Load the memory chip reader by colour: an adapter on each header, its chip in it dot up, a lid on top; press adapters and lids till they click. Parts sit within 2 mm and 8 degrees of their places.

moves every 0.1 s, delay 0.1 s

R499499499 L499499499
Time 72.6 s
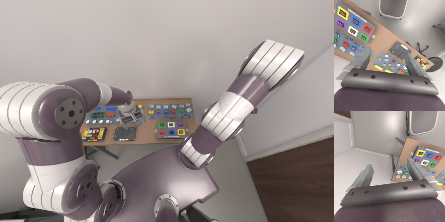C557 R594646343500600500410500457094e558541307 L456648324499600499409499458094e450541276

B502502495
B508506483
B516512468
B522517454
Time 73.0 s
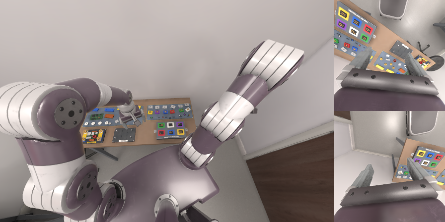C557 R593646343500600500410500457094e556541308 L455648324499600499409499458094e449541276

L496501501 B528521442
B532523435
B533524432
B531523434
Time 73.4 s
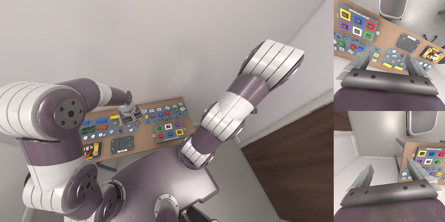C557 R594645343500600500410500457094e558541308 L456648324499600499409499458094e451541275

B529521440
B525518449
B518513462
B510508479
